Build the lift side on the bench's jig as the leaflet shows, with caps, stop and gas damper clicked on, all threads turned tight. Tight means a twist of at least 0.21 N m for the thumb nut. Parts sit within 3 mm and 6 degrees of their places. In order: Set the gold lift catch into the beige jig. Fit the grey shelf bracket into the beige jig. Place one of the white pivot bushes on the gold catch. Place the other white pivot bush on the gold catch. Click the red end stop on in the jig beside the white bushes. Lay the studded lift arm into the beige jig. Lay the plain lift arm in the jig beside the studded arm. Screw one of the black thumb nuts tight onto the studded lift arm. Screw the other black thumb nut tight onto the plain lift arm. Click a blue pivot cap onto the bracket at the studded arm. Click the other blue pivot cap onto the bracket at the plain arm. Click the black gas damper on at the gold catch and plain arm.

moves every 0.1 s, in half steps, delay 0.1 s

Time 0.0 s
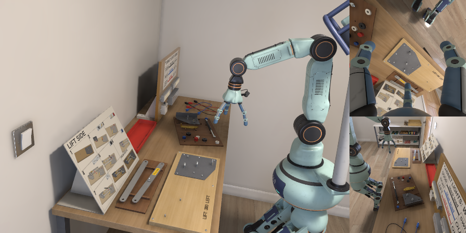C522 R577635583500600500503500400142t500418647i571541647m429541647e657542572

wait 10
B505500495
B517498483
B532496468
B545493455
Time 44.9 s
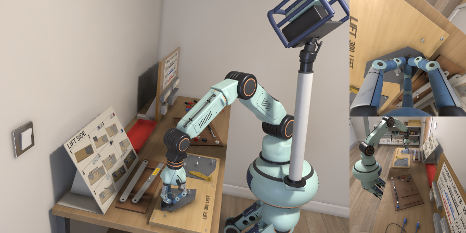C522 R513683487500600500402500522007t500486646i509505645m491505645e571580537

R502466511499500496500t500498500i504502501m496502501
R505468525498498489500t500490500i510506500m490506500
R510476541497496483500t500491500i509505500m491505500
R511494547496496481500
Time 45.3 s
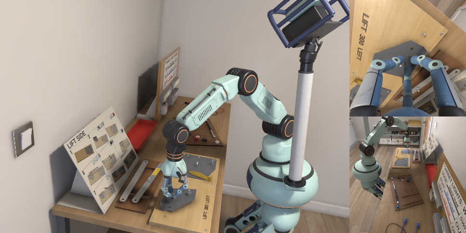C522 R514677491506600499402506520022t500480647i516509646m484509647e572577539

R508510542495496483500
R504518529496496489500
R504516513499498494500
R502508502
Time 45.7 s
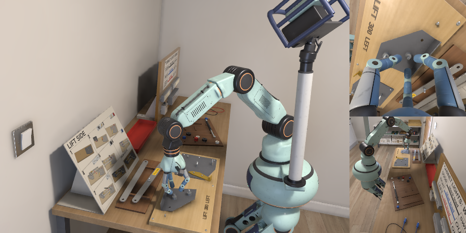C522 R516678498516599496403516517031t500476647i521512647m479512647e570577544

R500504500
hold
hold
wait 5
R500506498
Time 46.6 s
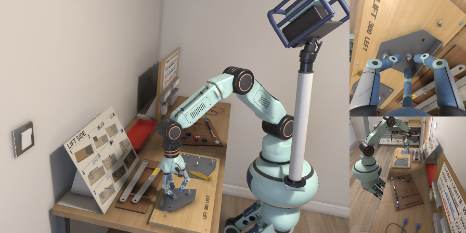C522 R516679498516599497403517517032t500476647i521512647m479512647e569577544

R502512498
R502516498
R502520498500500502500
R500522498
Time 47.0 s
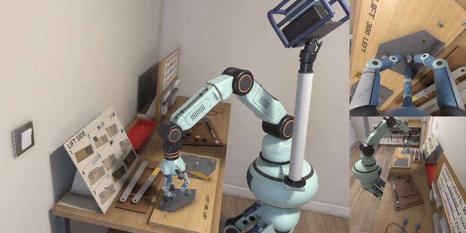C522 R517681498516599497403517517032t500476647i521512647m479512647e569578544

R500522500
R500520500
R500516500
R500510500
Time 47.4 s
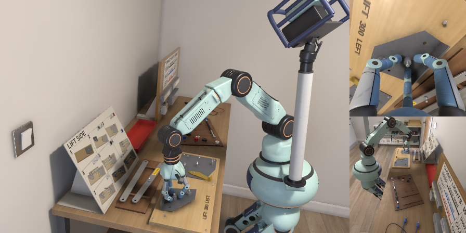C522 R517686498516599496403516517032t500476647i521512647m479512647e568580543

R500506500
Rt500506500i495497500m505497500
Ri491495500
Ri496498500
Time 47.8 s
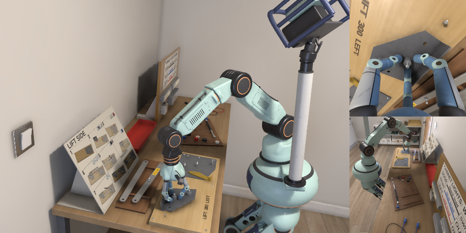C522 R517687498516599496403516517027t500479647i519511647m481511647e567580543

Rt500505500i495497500m505497500
Rt500501500i499499500m501500500
Rt500506497i491495496m508496496
R500506500t500512494i485491491m514492492
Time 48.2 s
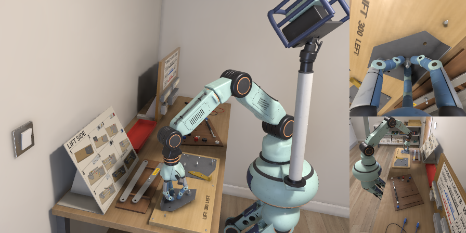C522 R517687498516599496403516517017t500483647i514508647m485508647e567580543

Rt500515492i481489488m518490489
Ri483490490
Rt500513494
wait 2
R500500500502502502500
R500496500503502507500
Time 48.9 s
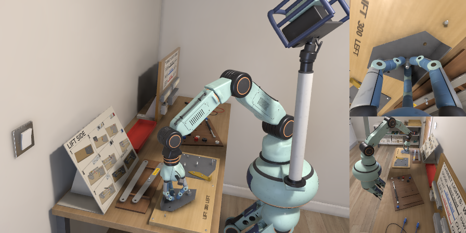C522 R517687498515599496403516518012t500485645i511506646m487507645e567580543

R502492500504502513500
R502488500503502517500
R500486498503502517500
R499486494504502513500
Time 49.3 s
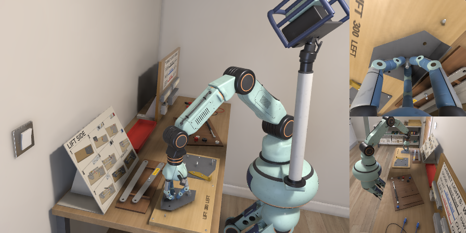C522 R517686498507600498402508519012t500485646i511506646m487508645e570577543

R497488485502502509500
R494492478501500504500
R491494474
R491496472
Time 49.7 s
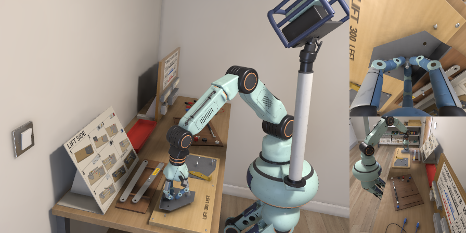C522 R515685494500600500402500520012t500485646i511506646m487508645e572575541

R492498470i483491489m516490490
R491498472
R492498478
R495498485
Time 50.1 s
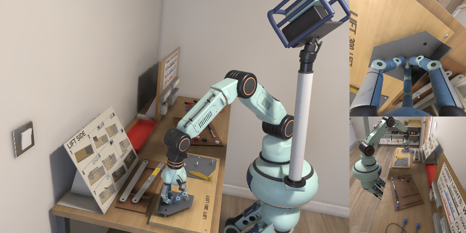C522 R513684488500600500402500520012t500485646i511506646m487507645e571579538

R498498491
hold
hold
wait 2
R502498498500502498500
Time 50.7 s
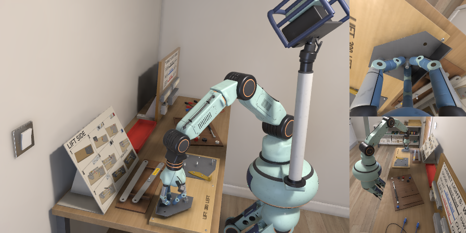C522 R513685486500600500402500520012t500485646i511506645m487507645e571581536

R503502496501502494500
R503504496
R502506498
R502508500502500498500
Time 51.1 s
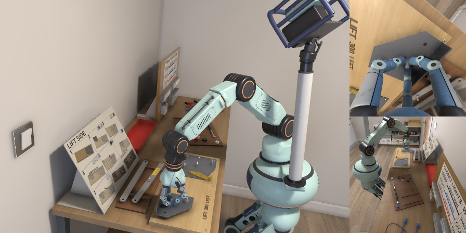C522 R513685486503600500402503521012t500485646i511506645m487507645e570582536

R500508502
R500508500500500500500
R500508500
R500508500
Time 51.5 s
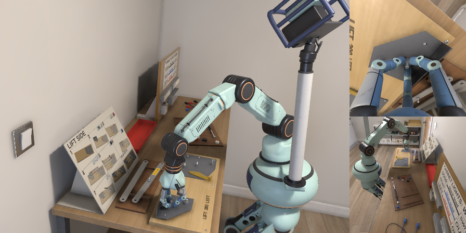C522 R513688486503600501402503521012t500485646i511506645m487507645e569583535

R500508500
R500506500
R500498500t500514493i485491490
hold
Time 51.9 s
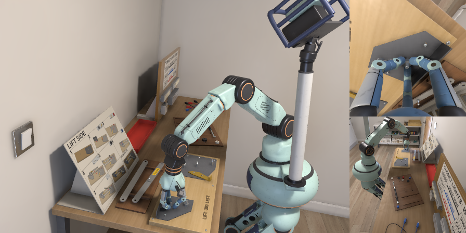C522 R513689486503600501402503521012t500485646i511506645m487507645e569584535

R500498500
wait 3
R500500500t500510495i488493493m512492493
Rt500504498i496498498m504497498
Rt500499500i501501500m499501500
Rt500497500i503502500m497502500
Rt500496500i504502500m496502500
hold
Rm499501500
